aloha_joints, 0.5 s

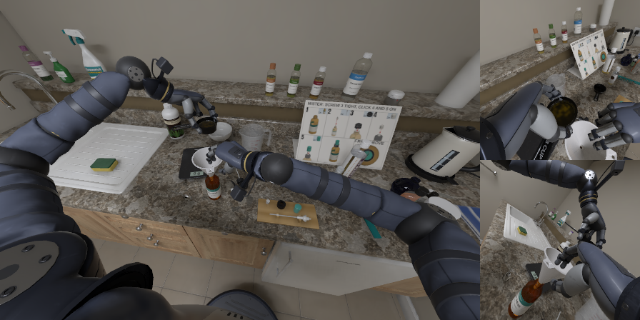R joints 70 12 -80 108 37 -38 37, 438 216 1136, 19 51 -84, 29 79 54, 30, tips 15 24 124, 24 69 125, 6 69 125, -10 41 66, -21 39 59. L joints 70 73 -50 104 102 -67 27, 521 283 1227, -11 -49 -87, -98 21 0, 57, tips 15 -10 124, 24 -83 125, 6 -82 125, -11 -43 56, -22 -42 51. Torso joints 801. Base. Head 19 45. Camera 127 28 1516, 67 23 -71, 33 -94 0
[1.221, 1.266, -0.870, 1.819, 1.776, -1.176, 0.478, 0.59, 0.015, -0.010, 0.124, 0.024, -0.083, 0.125, 0.006, -0.082, 0.125, -0.011, -0.043, 0.056, -0.022, -0.042, 0.051, 1.217, 0.217, -1.401, 1.884, 0.643, -0.660, 0.653, 0.31, 0.015, 0.024, 0.124, 0.024, 0.069, 0.125, 0.006, 0.069, 0.125, -0.010, 0.041, 0.066, -0.021, 0.039, 0.059, 0.801, 0.000, 0.000, 0.000, 0.338, 0.784]

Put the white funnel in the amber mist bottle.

[1.074, 1.365, -0.880, 1.920, 1.883, -1.062, 0.305, 0.44, 0.016, -0.029, 0.122, 0.023, -0.075, 0.125, 0.006, -0.073, 0.123, -0.011, -0.043, 0.056, -0.022, -0.041, 0.052, 1.300, 0.284, -1.361, 1.982, 0.734, -0.713, 0.672, 0.31, 0.015, 0.024, 0.124, 0.024, 0.069, 0.125, 0.006, 0.069, 0.125, -0.010, 0.041, 0.066, -0.021, 0.039, 0.059, 0.802, 0.000, 0.000, 0.000, 0.336, 0.784]
